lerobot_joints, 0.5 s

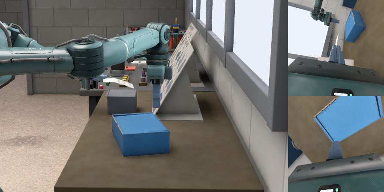R joints 91 17 -83 62 -92 97 65, 575 -99 950, -1 1 -100, 34 94 1, 0. L joints 78 82 -105 99 18 49 -36, 464 277 957, 45 -89 -1, 0 1 -100, 0. Torso joints 341. Base. Camera 253 -1442 1305, 20 95 -23, 98 -21 0
{"right_j1.pos": 91.0, "right_j2.pos": 16.7, "right_j3.pos": -83.1, "right_j4.pos": 62.1, "right_j5.pos": -91.7, "right_j6.pos": 96.6, "right_j7.pos": 65.3, "right_grip.pos": 0, "left_j1.pos": 77.6, "left_j2.pos": 81.5, "left_j3.pos": -105.3, "left_j4.pos": 99.3, "left_j5.pos": 18.2, "left_j6.pos": 49.3, "left_j7.pos": -36.3, "left_grip.pos": 0, "t1.pos": 340.7, "forward.pos": 0.0, "left.pos": 0.0, "turn_left.pos": 0.0}

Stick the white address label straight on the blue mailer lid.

{"right_j1.pos": 91.1, "right_j2.pos": 16.8, "right_j3.pos": -83.1, "right_j4.pos": 62.2, "right_j5.pos": -91.7, "right_j6.pos": 96.6, "right_j7.pos": 65.3, "right_grip.pos": 3, "left_j1.pos": 69.2, "left_j2.pos": 73.2, "left_j3.pos": -97.8, "left_j4.pos": 117.1, "left_j5.pos": 46.5, "left_j6.pos": 22.4, "left_j7.pos": -67.8, "left_grip.pos": 4, "t1.pos": 340.3, "forward.pos": 0.0, "left.pos": -0.1, "turn_left.pos": 0.0}
